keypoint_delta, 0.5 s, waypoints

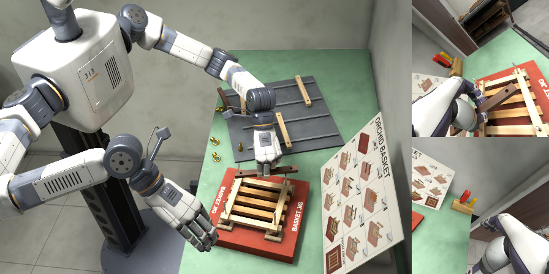R -132 770 511, 0 100 0, 87 0 -50, 96, tips 15 -12 123, 21 106 124, 4 106 125, -13 107 122, -28 104 102. L 48 1009 853, 0 100 1, -3 -1 100, 14, tips 15 -32 124, 24 -61 125, 7 -61 125, -10 -43 56, -22 -42 51. Base. Camera 1198, -9 70 71, 99 12 0

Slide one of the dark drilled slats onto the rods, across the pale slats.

R500500500500500500500500500 L437512396509499483494499512t501480492i498510496m498513494r500500500l501501500 B500500500
